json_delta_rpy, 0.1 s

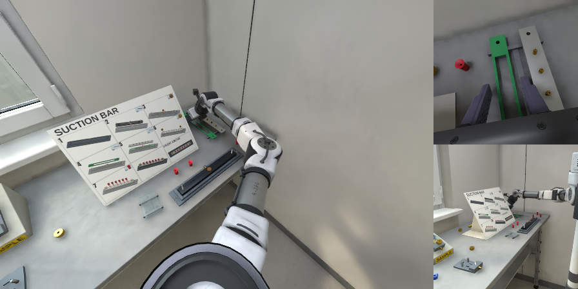R 1006 -4 36, 53 35 -77, 55 -83 0, 46. Base. Head -9 46. Camera 250 -13 598, 69 -11 -72, -16 -99 0

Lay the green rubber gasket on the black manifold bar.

{"arm": {"position": {"x": 0.3, "y": -0.1, "z": -1.7}}}
